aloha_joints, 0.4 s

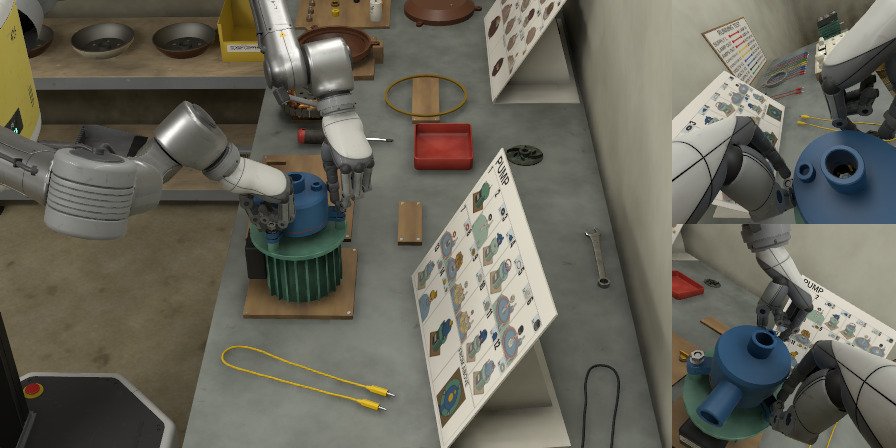R joints 86 60 -102 136 34 -68 113, 557 -113 174, 0 11 -99, 100 1 0, 4, tips 16 36 134, 18 64 135, 7 47 79, -11 44 70. L joints 103 36 -111 95 106 -19 14, 666 -50 175, -11 -6 -99, -51 86 1, 5, tips 16 -35 134, 17 -64 135, 7 -47 79, -11 -44 71. Torso joints 724. Base. Camera 798 -1569 1246, -7 80 -59, 100 6 -4
[1.806, 0.622, -1.932, 1.657, 1.851, -0.337, 0.250, 0.04, 0.016, -0.035, 0.134, 0.017, -0.064, 0.135, 0.007, -0.047, 0.079, -0.011, -0.044, 0.071, 1.496, 1.052, -1.781, 2.375, 0.602, -1.182, 1.975, 0.04, 0.016, 0.036, 0.134, 0.018, 0.064, 0.135, 0.007, 0.047, 0.079, -0.011, 0.044, 0.070, 0.724, 0.000, 0.000, 0.000]

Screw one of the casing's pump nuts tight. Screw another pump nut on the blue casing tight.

[1.574, 0.603, -1.528, 1.440, 2.080, -0.771, -0.438, 0.00, 0.019, -0.067, 0.120, 0.022, -0.033, 0.120, 0.007, -0.047, 0.075, -0.011, -0.044, 0.066, 1.506, 0.944, -1.741, 2.379, 0.723, -1.478, 2.320, 0.00, 0.019, 0.062, 0.123, 0.021, 0.040, 0.124, 0.007, 0.047, 0.075, -0.011, 0.044, 0.066, 0.724, 0.000, 0.000, 0.000]
